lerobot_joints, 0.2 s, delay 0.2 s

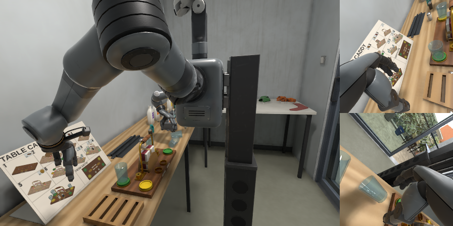R joints -1 78 -18 122 107 -97 -141, 315 -315 123, 6 31 -95, -98 18 0, 70, tips 17 3 124, 27 89 125, 6 90 125, -16 90 121. L joints 49 117 -68 131 122 -30 -35, 439 348 229, -1 0 -100, -71 71 0, 72, tips 17 -2 123, 28 -90 125, 6 -91 124, -13 -40 66. Torso joints 738. Base. Camera -45 722 545, 30 -91 -27, -95 -29 -6
{"right_j1.pos": -0.8, "right_j2.pos": 77.9, "right_j3.pos": -17.6, "right_j4.pos": 122.0, "right_j5.pos": 107.2, "right_j6.pos": -97.4, "right_j7.pos": -141.0, "right_grip.pos": 73, "right_thumb_x.pos": 16.9, "right_thumb_y.pos": 3.5, "right_thumb_z.pos": 123.5, "right_index_x.pos": 27.4, "right_index_y.pos": 89.4, "right_index_z.pos": 124.9, "right_middle_x.pos": 5.6, "right_middle_y.pos": 90.1, "right_middle_z.pos": 124.9, "right_ring_x.pos": -16.5, "right_ring_y.pos": 90.5, "right_ring_z.pos": 121.5, "left_j1.pos": 48.8, "left_j2.pos": 117.1, "left_j3.pos": -67.8, "left_j4.pos": 130.6, "left_j5.pos": 121.6, "left_j6.pos": -29.6, "left_j7.pos": -34.7, "left_grip.pos": 75, "left_thumb_x.pos": 16.6, "left_thumb_y.pos": -2.2, "left_thumb_z.pos": 123.5, "left_index_x.pos": 27.5, "left_index_y.pos": -90.4, "left_index_z.pos": 124.9, "left_middle_x.pos": 5.6, "left_middle_y.pos": -91.1, "left_middle_z.pos": 124.5, "left_ring_x.pos": -13.1, "left_ring_y.pos": -40.2, "left_ring_z.pos": 66.5, "t1.pos": 737.7, "forward.pos": 0.0, "left.pos": 0.0, "turn_left.pos": 0.0}

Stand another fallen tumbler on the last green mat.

{"right_j1.pos": -7.8, "right_j2.pos": 79.0, "right_j3.pos": -19.4, "right_j4.pos": 123.5, "right_j5.pos": 101.7, "right_j6.pos": -93.5, "right_j7.pos": -148.0, "right_grip.pos": 73, "right_thumb_x.pos": 17.1, "right_thumb_y.pos": 3.5, "right_thumb_z.pos": 123.5, "right_index_x.pos": 27.5, "right_index_y.pos": 89.6, "right_index_z.pos": 124.9, "right_middle_x.pos": 5.6, "right_middle_y.pos": 90.2, "right_middle_z.pos": 124.9, "right_ring_x.pos": -16.2, "right_ring_y.pos": 90.6, "right_ring_z.pos": 121.5, "left_j1.pos": 48.7, "left_j2.pos": 117.1, "left_j3.pos": -67.8, "left_j4.pos": 130.5, "left_j5.pos": 121.5, "left_j6.pos": -29.6, "left_j7.pos": -34.6, "left_grip.pos": 76, "left_thumb_x.pos": 16.7, "left_thumb_y.pos": -1.7, "left_thumb_z.pos": 123.4, "left_index_x.pos": 27.8, "left_index_y.pos": -90.5, "left_index_z.pos": 124.9, "left_middle_x.pos": 5.6, "left_middle_y.pos": -91.9, "left_middle_z.pos": 124.1, "left_ring_x.pos": -13.3, "left_ring_y.pos": -40.2, "left_ring_z.pos": 66.6, "t1.pos": 737.7, "forward.pos": 0.0, "left.pos": 0.0, "turn_left.pos": 0.0}
